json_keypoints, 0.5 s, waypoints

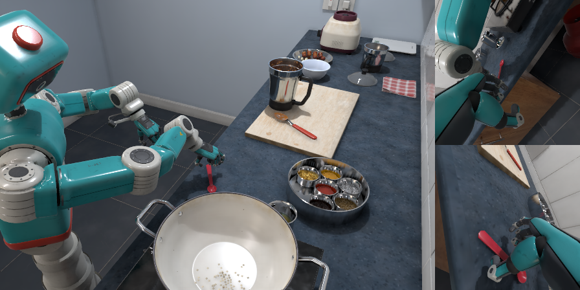R 457 53 24, 2 0 -100, 97 -22 2, 29, tips 10 4 74, 10 57 73, 4 29 49, -6 27 43, -14 26 39. L 298 120 82, 0 -1 -100, -64 77 0, 16, tips 10 -13 72, 11 -48 73, 4 -29 49, -6 -27 43, -14 -26 39. Camera 237 -654 655, 26 76 -60, 95 -32 0
{"right": {"points": [454.2, 53.2, 144.5, 433.0, 58.4, 23.9, 481.0, 47.3, 25.1], "thumb": [10.2, 3.7, 73.5], "index": [10.4, 56.9, 73.4], "middle": [4.5, 28.8, 49.2], "ring": [-6.3, 26.7, 43.2], "little": [-14.5, 26.2, 38.7]}, "left": {"points": [298.5, 120.9, 201.9, 286.5, 134.1, 81.9, 309.5, 106.4, 82.0], "thumb": [10.2, -12.8, 71.8], "index": [10.6, -48.3, 72.8], "middle": [3.8, -29.0, 48.9], "ring": [-6.5, -26.9, 43.1], "little": [-14.0, -25.7, 39.3]}}

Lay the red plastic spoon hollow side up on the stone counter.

{"right": {"points": [453.1, 54.4, 135.4, 437.9, 58.1, 15.0, 473.8, 49.8, 15.9], "thumb": [10.2, 11.2, 72.4], "index": [10.4, 48.1, 73.1], "ring": [-6.3, 26.7, 43.3], "little": [-14.4, 26.2, 38.8]}, "left": {"points": [299.3, 121.2, 202.3, 287.4, 134.2, 82.2, 310.3, 106.7, 82.3], "thumb": [10.8, -13.2, 71.5], "middle": [3.8, -29.0, 49.0], "little": [-13.7, -25.8, 38.4]}}
